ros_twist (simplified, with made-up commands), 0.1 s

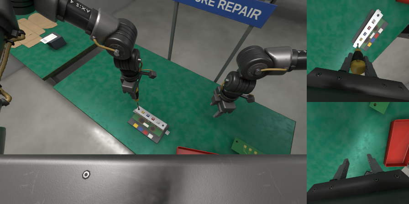R 400 -298 963, 0 0 -100, -100 0 0, 55. L 460 86 1014, 0 0 -100, -97 25 0, 33. Base. Head 0 60. Camera 117 0 1527, 50 0 -87, 0 -100 0

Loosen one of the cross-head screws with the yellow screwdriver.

right_twist: {linear: {x: 0.000, y: 0.000, z: 0.000}, angular: {x: 0.00, y: 0.00, z: 0.00}}
right_gripper: {position: 0.055}
left_twist: {linear: {x: 0.008, y: -0.001, z: -0.028}, angular: {x: -0.04, y: 0.01, z: -0.93}}
left_gripper: {position: 0.000}
cmd_vel: {linear: {x: 0.000, y: 0.000}, angular: {z: 0.00}}
head: {pan: 0.00, tilt: 0.00}
